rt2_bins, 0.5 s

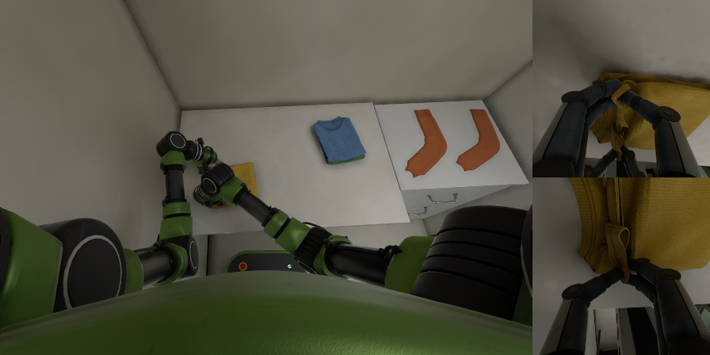R 359 185 819, 7 -11 -99, 21 -97 12, 0, tips 0 -4 140, 12 8 144, -12 7 144. L 494 218 819, 2 -5 -100, 21 -98 5, 0, tips 0 4 141, 12 -9 145, -12 -7 144. Base. Camera 92 1 1657, 40 0 -91, 0 -100 0

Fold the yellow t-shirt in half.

0 128 133 125 138 130 128 255 128 121 134 128 134 132 128 134 132 128 133 125 135 130 128 254 128 136 135 128 121 133 128 121 133 128 128 128
